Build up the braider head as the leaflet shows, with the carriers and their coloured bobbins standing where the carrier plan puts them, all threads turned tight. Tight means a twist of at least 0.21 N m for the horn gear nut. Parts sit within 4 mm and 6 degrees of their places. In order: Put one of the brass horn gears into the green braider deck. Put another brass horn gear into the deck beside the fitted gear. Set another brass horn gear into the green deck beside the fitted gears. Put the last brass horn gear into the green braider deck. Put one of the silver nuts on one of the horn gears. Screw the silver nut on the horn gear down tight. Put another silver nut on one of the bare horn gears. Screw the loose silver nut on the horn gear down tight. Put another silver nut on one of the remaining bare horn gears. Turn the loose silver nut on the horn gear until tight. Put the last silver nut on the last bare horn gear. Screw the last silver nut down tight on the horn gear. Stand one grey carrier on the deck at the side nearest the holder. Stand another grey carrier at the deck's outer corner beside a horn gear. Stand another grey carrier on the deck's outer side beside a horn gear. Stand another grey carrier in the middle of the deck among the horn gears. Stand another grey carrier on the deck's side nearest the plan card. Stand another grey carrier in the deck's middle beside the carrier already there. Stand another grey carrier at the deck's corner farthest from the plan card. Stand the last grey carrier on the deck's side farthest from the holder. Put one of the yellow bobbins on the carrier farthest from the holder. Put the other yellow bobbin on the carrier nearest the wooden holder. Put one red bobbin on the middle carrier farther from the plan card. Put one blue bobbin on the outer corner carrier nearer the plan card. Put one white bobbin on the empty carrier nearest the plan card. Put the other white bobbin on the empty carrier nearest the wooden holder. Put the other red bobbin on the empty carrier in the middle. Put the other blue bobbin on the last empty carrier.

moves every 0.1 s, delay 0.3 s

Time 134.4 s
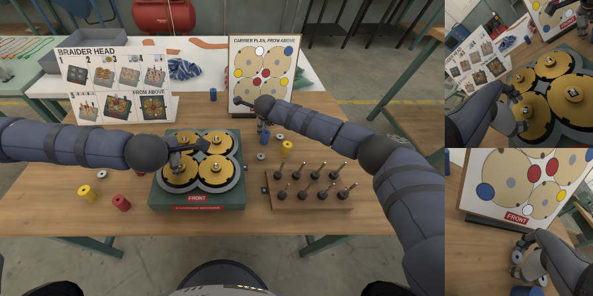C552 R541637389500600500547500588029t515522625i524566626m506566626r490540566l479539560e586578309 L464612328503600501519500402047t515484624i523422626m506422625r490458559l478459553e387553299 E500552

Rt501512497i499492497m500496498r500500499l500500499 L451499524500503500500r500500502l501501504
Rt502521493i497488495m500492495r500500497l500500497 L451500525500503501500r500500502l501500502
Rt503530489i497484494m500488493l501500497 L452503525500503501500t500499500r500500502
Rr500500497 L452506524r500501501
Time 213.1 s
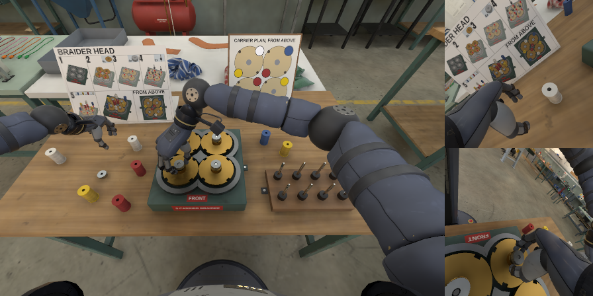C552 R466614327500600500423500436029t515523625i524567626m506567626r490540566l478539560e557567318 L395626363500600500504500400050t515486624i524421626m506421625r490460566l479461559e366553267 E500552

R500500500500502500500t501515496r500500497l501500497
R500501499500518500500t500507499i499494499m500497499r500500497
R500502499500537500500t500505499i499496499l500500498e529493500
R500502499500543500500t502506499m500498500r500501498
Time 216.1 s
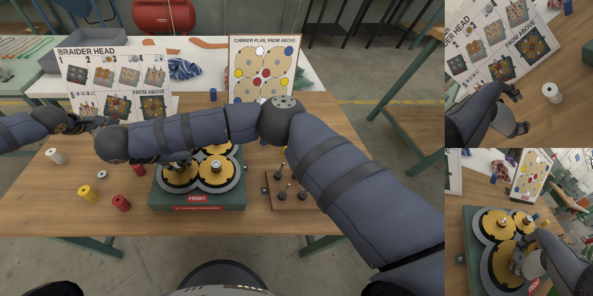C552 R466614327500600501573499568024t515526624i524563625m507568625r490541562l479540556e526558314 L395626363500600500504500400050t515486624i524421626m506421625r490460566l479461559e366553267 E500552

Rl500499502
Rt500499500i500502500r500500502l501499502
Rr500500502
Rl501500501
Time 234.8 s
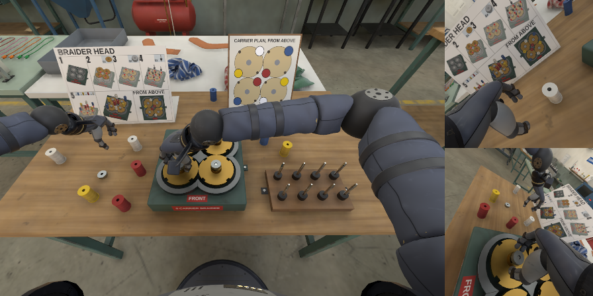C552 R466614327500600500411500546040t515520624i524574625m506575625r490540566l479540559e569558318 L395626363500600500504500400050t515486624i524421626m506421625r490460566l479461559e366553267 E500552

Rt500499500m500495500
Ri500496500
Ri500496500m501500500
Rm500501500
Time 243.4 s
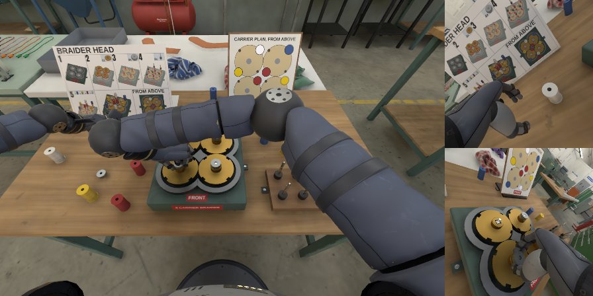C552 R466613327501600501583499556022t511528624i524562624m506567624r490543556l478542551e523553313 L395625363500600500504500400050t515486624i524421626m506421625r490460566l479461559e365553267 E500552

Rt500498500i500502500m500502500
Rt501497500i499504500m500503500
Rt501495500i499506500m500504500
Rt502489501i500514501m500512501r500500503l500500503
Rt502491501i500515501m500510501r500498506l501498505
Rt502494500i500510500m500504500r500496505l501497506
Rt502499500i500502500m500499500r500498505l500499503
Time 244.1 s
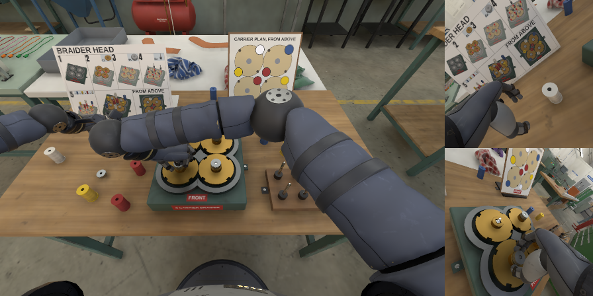C552 R466613327500600500583500556031t512523624i523567624m506571625r490543556l478542551e523554313 L395625363500600500504500400050t515486624i524421626m506421625r490460566l479461559e365553267 E500552

Rr500500502l500500502
R501500500r500500502l500500502
Ri500499500r500500502
R500499500
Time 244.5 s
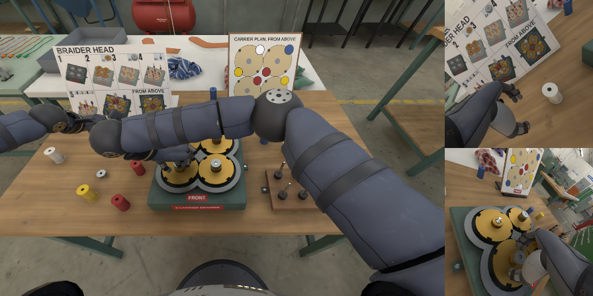C552 R466613327500600500583500556047t514516624i524579625m506578625r490540563l478540557e523554313 L395625363500600500504500400050t515486624i524421626m506421625r490460566l479461559e366553267 E500552

R500495500r500500502l500499501
R501487500500498500500e500488501
R503480501500496500500e505481503
R509475503500494500500e513480505
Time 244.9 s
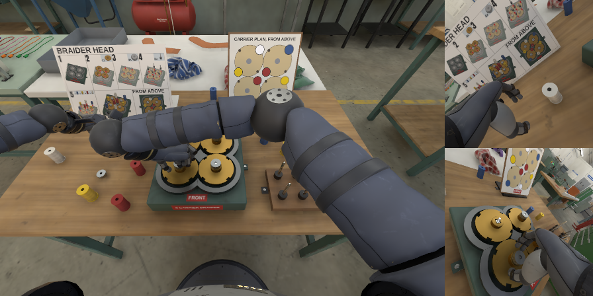C552 R466613327500600500583500556046t515516624i524577625m506577625r490541565l479540559e523554313 L395625363500600500504500400050t515486624i524421626m506421625r490460566l479461559e365553267 E500552

R517473505500491500500e521478507
R527479509499488500500 Le500500500
R535487512499487500500
R537494514500488500500
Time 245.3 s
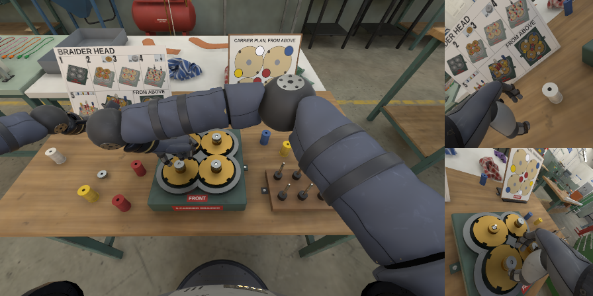C552 R469604328500600500579500562046t515516624i524577625m506577625r490540566l478539559e526548315 L395626363501600500504500400050t515486624i524421626m506421625r490460566l479461559e366553267 E500552

R534499512500489500500e541490505
R524499508500493500500e528486501
R514500505500496499500e515487499
R506500502
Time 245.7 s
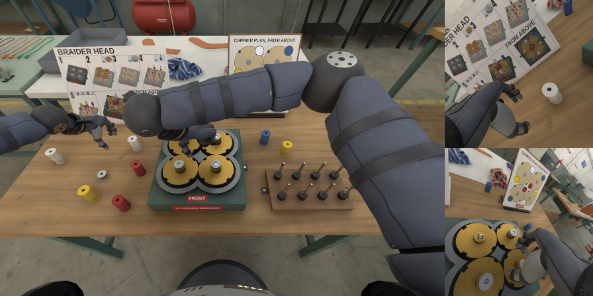C552 R483600333500600500566500575046t515516624i524577625m506577625r490540566l478539559e543541319 L395626363500600500504500400050t515486624i524421626m506421625r490460566l479461559e365553267 E500552

hold
hold
hold
B495500500
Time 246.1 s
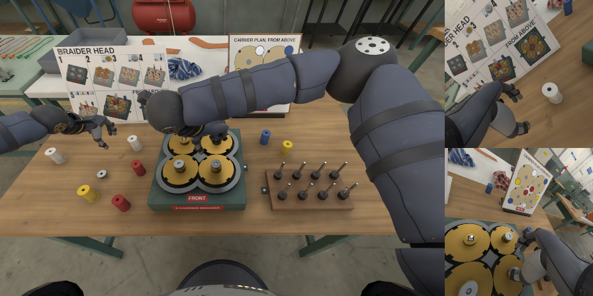C552 R489599335500600500561500579046t515516624i524577625m506577625r490540566l478539559e552536319 L395625363501600500504500400050t515486624i524421626m506421625r490460566l479461559e366553267 E500552

B482500500
B467500500
B455500500
B450500500
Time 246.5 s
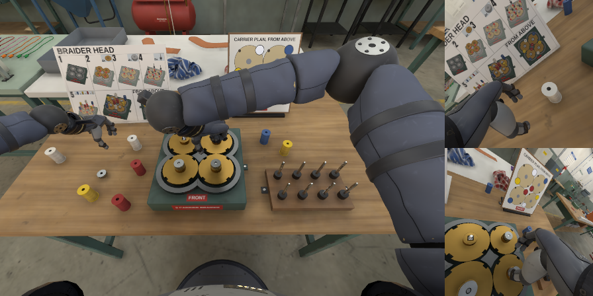C552 R489600335500600499562500579046t515516624i524577625m506577625r490540566l478539559e552536319 L395626362500600500504500400050t515486624i524421626m506421625r490460566l479461559e366553267 E500552

B453500500
B462500500
B476500500
hold
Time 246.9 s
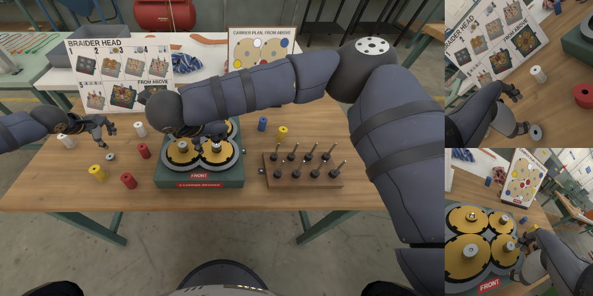C552 R489599336500600500562499579046t515516624i524577625m506577625r490540566l478539559e552536321 L395625363500600501504501400050t515486624i524421626m506421625r490460566l479461559e365553269 E500552

hold
hold
hold
hold
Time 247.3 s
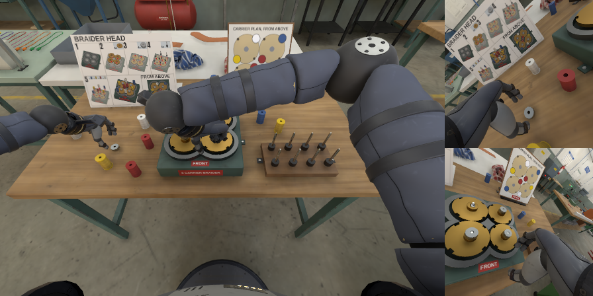C552 R489599335500600500562500579046t515516624i524577625m506577625r490540566l478539559e552536319 L395625363500600500504500400050t515486624i524421626m506421625r490460566l479461559e366553267 E500552

hold
hold
hold
R501501502500498500500t500501500i500499500m500499500e500495499
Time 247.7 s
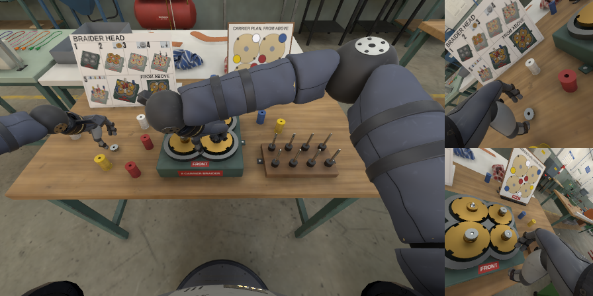C552 R489599335500600500562500579046t515516624i524577625m506577625r490540566l478539559e552536319 L395625363500600500504500400050t515486624i524421626m506421625r490460566l479461559e366553268 E500552

R501501504500495500500e503493499
R503502509500491500500e508494499
R504505514500488500500e514499500
R505507517500484500500e517501500
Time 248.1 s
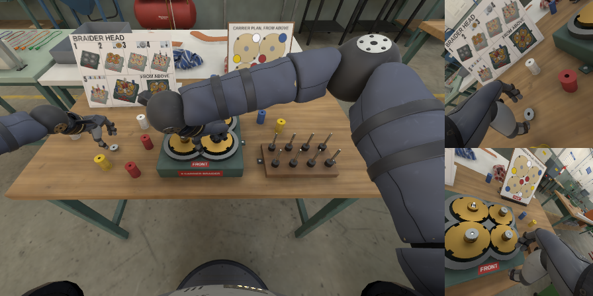C552 R489600336501600500560500580045t515517624i524577625m506577625r490540566l478539559e552535319 L395626363500600500504500400050t515486624i524421626m506421625r490460566l479461559e366553267 E500552

R505507519500482501500
R505507520500481501500
R505507519500481500500
R506508519500481500500
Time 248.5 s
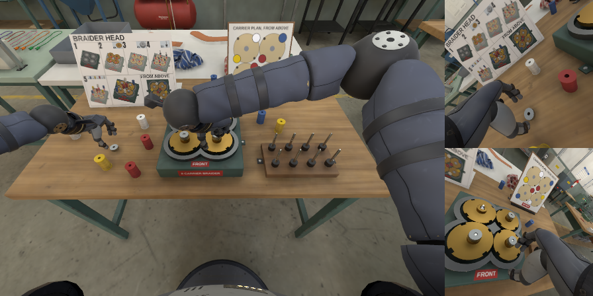C552 R491602342501600500542500591044t515517624i524577625m506576625r490540566l478539559e557534318 L395625363500600500504500400050t515486624i524421626m506421625r490460566l479461559e366553267 E500552

R506509519500482501500
R505510517500484501500
R504512514501487500500e510505499
R502514509501492500500e505506500
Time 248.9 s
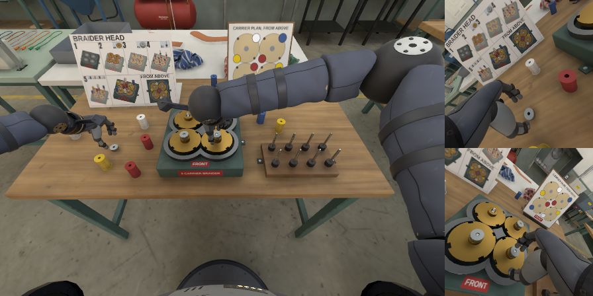C552 R493606352500600499511501599044t515517624i524577625m506576625r490540566l478539559e569537318 L395625363501600500504500400050t515486624i524421626m506421625r490460566l479461559e366553267 E500552

R500514504500496501500e504506500
R500512502500498501500e502505500
R501507501e499506501
Re499504501
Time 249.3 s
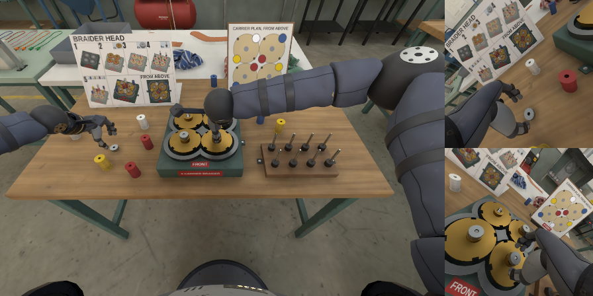C552 R494611356500600500497500600044t515517624i524577625m506576625r490540566l478539559e571539318 L395626363500600500504500400050t515486624i524421626m506421625r490460566l479461559e365553267 E500552

hold
hold
R500500500
Rt500504500i500496500m500496500
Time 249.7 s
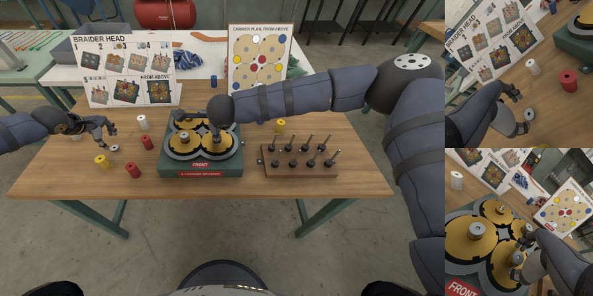C552 R494614357500600500496500600044t515517624i524577625m506576625r490540566l478539559e572542318 L395626363500600500504500400050t515486624i524421626m506421625r490460566l479461559e366553267 E500552

Rt500505500i500495500m500495500
Rm500495500
Rt500504500i500495500m500495500
Rt500504500i500495500m500495500
Rt500504500m500495500
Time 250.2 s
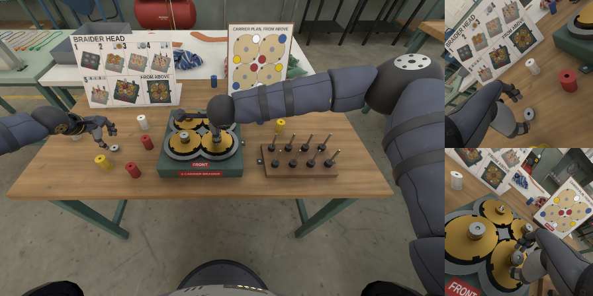C552 R494614357500600500496500600037t515521624i524573625m506573625r490540566l478539559e572542318 L395626363500600500504500400050t515486624i524421626m506421625r490460566l479461559e366553267 E500552

Rt500505500i500495500m500495500
Rt500499500i500495500m500495500
R500500500i500495500m501500500
Rt500506499i500499500m500498499
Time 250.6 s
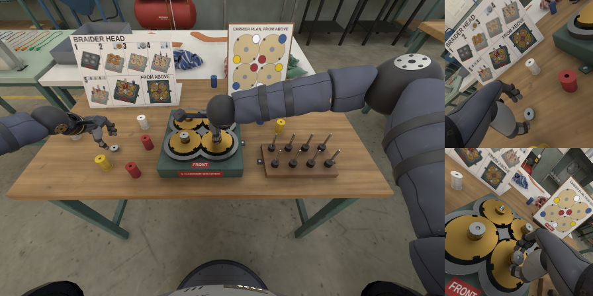C552 R494614357500600500496500600028t515524625i524568625m506567625r490540566l478539559e572542318 L395626363500600500504500400050t515486624i524421626m506421625r490460566l479461559e366553267 E500552

Rt501512498i499498499m500497498r500500498l501500499
Rr500500497l501501498
R500500500500501500500i499497499m500496499
R500501500500508500500t501508498r500500497l500500498
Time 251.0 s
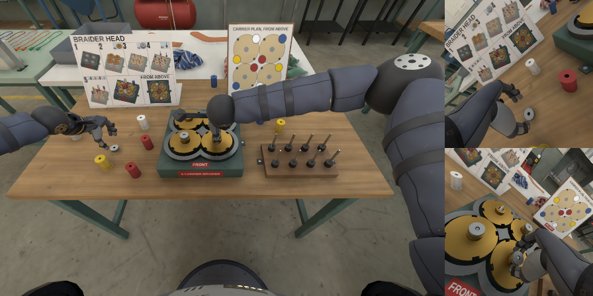C552 R494614357500600500496500600026t515524625i524565626m506566625r490540566l478539559e572542318 L395626363500600500504500400050t515486624i524421626m506421625r490460566l479461559e366553267 E500552

R499501500500515500500i500496499l500500498
R499501500500518500500
R499501500500518500500e483500502
R499501501500518500500t504508499
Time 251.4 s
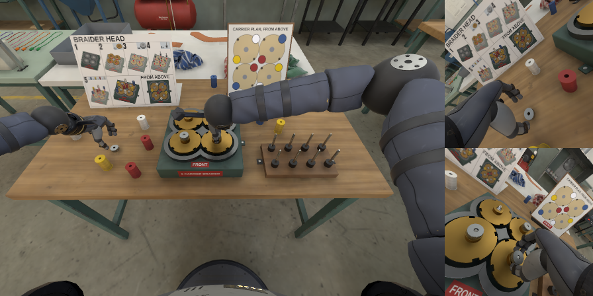C552 R494614356499600500504500600024t514527624i523565625m506566625r490540562l479539557e571542318 L395626363500600500504500400050t515486624i524421626m506421625r490460566l479461559e365553268 E500552

R499501501500519499500t506508499m500495499
R499501501499519499500t508509498
R499502501499519500500t508511498r499501499
R500502500500519500500t504508498i499500500m499495498
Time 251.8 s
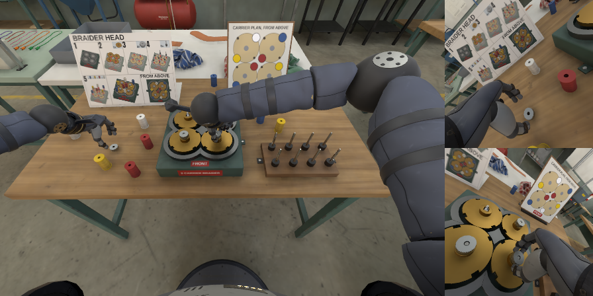C552 R494613357500600500531500595023t511526624i524563625m506565625r490540562l479540556e564541319 L395625363500600500504500400050t515486624i524421626m506421625r490460566l479461559e365553267 E500552

R500502500500518500500
R500502500499518500500e485503500
R500502500499519500500t503509498i500499499
R500502500500519500500t503510498i500498499m500493498
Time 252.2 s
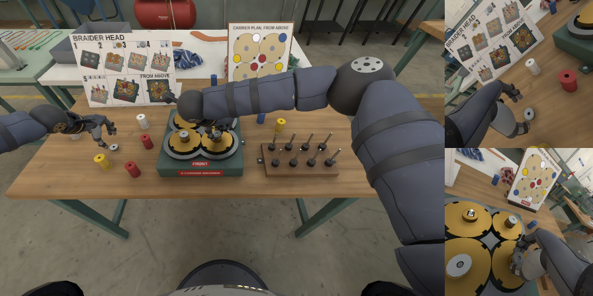C552 R494613357500600501556500583022t515527624i523563625m507566625r490541561l479540556e557544320 L395625363500600500504500400050t515486624i524421626m506421625r490460566l479461559e365553267 E500552

R500502500500519500500
R500502500500519500500t506512497i499496499m500492497l500501499e488513500
R500502500499517500500e489516499
R500503500499511501500t508514496m499491497r500501499l500501498
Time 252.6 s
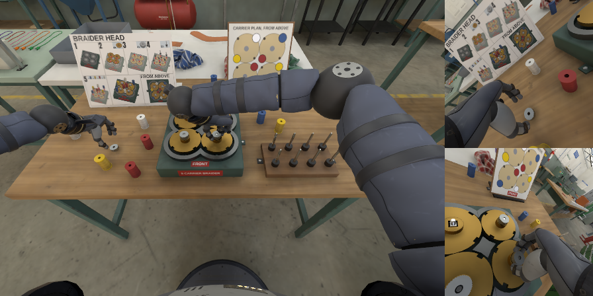C552 R494613357500600500579500561023t512527624i524564625m507566625r490541561l479540556e549547320 L395625363500600500504500400050t515486624i524421626m506421625r490460566l479461559e365553267 E500552

Rt503514496i499496499r500501498
R500502499500501500500
Rt501515496i500495499m499489497
Rt502516496r500500499
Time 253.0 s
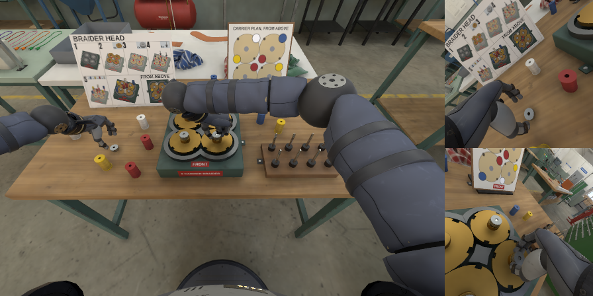C552 R494613357500600500588500547021t517528624i523562624m506566625r490542560l478541554e546551319 L395626363500600500504500400050t515486624i524421626m506421625r490460566l479461559e366553267 E500552

Rt502517495i499494498m499488496
Rt502519495r500500501
Rt502520494i499493498m499487496r500500501
Rt502521493m500486495
Rt502522493i499492498
R500503499499501501500t502524492m500485494
R501503498499507501500
R501503498500513501500t502526491i498491497m499484494r500500499
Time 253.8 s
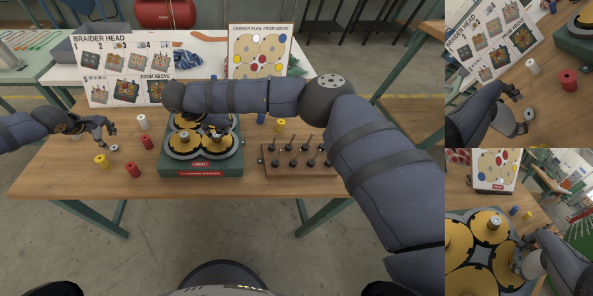C552 R494613357501600500588499547020t516529624i524561624m506566625r490542559l478541553e546551319 L395626363500600500504500400050t515486624i524421626m506421625r490460566l479461559e366553267 E500552

R501503498499516500500
R501503497499517500500t504528490i498491497m498482493
R501503497499517501500t506529489
R501503496499516501500t507530488i499491497m498480492l501500499
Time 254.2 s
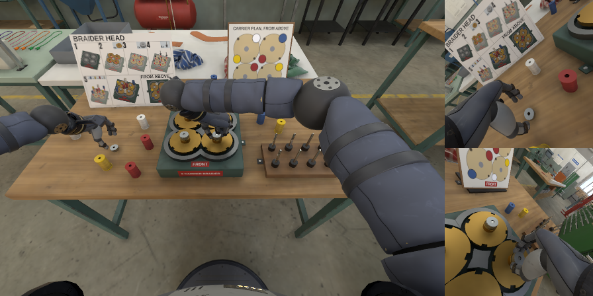C552 R494613357500600501594500535019t514529624i523560624m507566625r490542559l478541553e544552319 L395626363501600500504500400050t515486624i524421626m506421625r490460566l479461559e366553267 E500552

R501503496499511501500t509531487m498479491r500501499
Rt510532486i498491496
Rt511533486i497491496m499478490
Rt511534485i497490496r500500499
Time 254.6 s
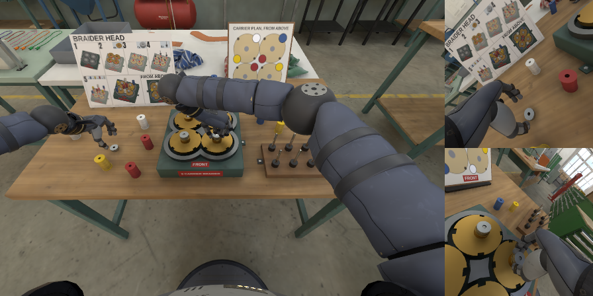C552 R494613357501600501599499513019t511529624i524559624m507567626r490542559l479541553e539554318 L395626363500600500504500400050t515486624i524421626m506421625r490460566l479461559e366553267 E500552

R501503496499502501500t512535485i497489496m499477490
R501503498499508501500t511536484i497487495m498477489l500501499e496497499
R500503499499515501500t511537483m498476489
R500503499500519501500t512538482i497486494r500501499e488498497
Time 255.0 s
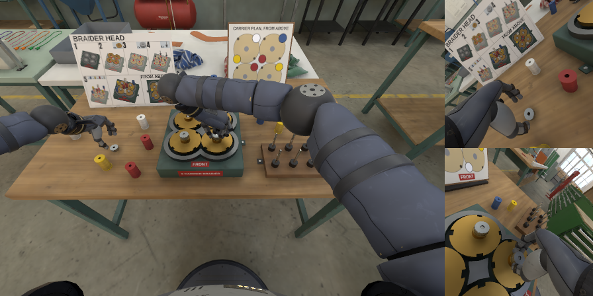C552 R494613357501600500599499511019t512529624i524560624m507567625r490542558l479541552e539555318 L395626363501600500504500400050t515486624i524421626m506421625r490460566l479461559e366553267 E500552

R501503498500520501500t514539481e488494497
R500503498499520501500
R500503498499518501500t518540480m499475488e490499496
R500503497500512501500
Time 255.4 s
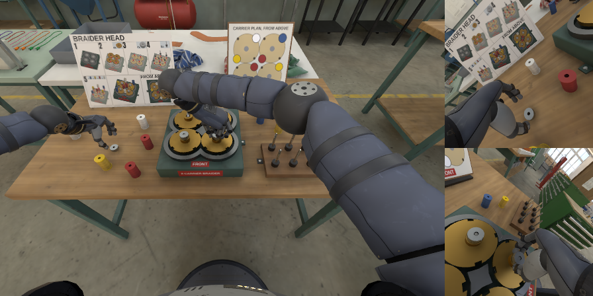C552 R494613358501600501599499490019t508529624i524559624m506567625r490543557l479542552e534553317 L395625363500600500504500400050t515486624i524421626m506421625r490460566l479461559e366553267 E500552

Rt522540480m499474487r500500499l500500499
hold
Rt523540480
Ri496486494m504477489
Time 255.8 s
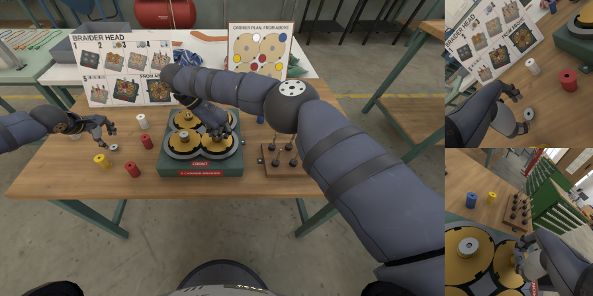C552 R495613358502600501596499471018t505530623i525558624m506567625r490543557l479542552e530551316 L395625363500600500504500400050t515486624i524421626m506421625r490460566l479461559e366553267 E500552

L500503499
L500508499
Rt521539480i494483493 L499513499
L500515499
